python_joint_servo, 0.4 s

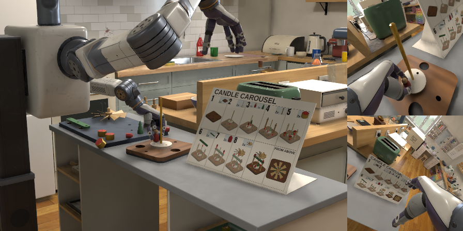R joints 23 101 13 119 99 -84 31, 409 -395 436, 0 0 -100, 100 0 0, 96, tips 15 -12 123, 21 106 124, 4 106 125, -13 107 122, -28 104 102. L joints 54 43 -79 114 41 -52 65, 485 45 57, -13 -32 -94, -95 32 2, 8, tips 15 -30 124, 15 -61 125, 6 -45 63, -10 -42 56, -22 -42 51. Torso joints 772. Base. Camera -543 -1424 563, 59 78 -23, 80 -60 0
right.servo_j([0.400, 1.766, 0.233, 2.076, 1.728, -1.464, 0.544])
right.gripper.move(0.096)
right.move_thumb(0.015, -0.012, 0.123)
right.move_index(0.021, 0.106, 0.124)
right.move_middle(0.004, 0.106, 0.125)
right.move_ring(-0.013, 0.107, 0.122)
right.move_little(-0.028, 0.104, 0.102)
left.servo_j([0.942, 0.758, -1.377, 1.986, 0.707, -0.899, 1.128])
left.gripper.move(0.008)
left.move_thumb(0.015, -0.030, 0.124)
left.move_index(0.015, -0.061, 0.125)
left.move_middle(0.006, -0.045, 0.063)
left.move_ring(-0.010, -0.042, 0.056)
left.move_little(-0.022, -0.042, 0.051)
torso.move(0.772)
base.move(0.000, 0.000, 0.000)

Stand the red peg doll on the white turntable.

left.servo_j([0.934, 0.756, -1.378, 1.981, 0.699, -0.893, 1.127])
left.gripper.move(0.000)
left.move_thumb(0.016, -0.042, 0.120)
left.move_index(0.017, -0.049, 0.121)
left.move_ring(-0.011, -0.043, 0.056)
left.move_little(-0.021, -0.041, 0.051)
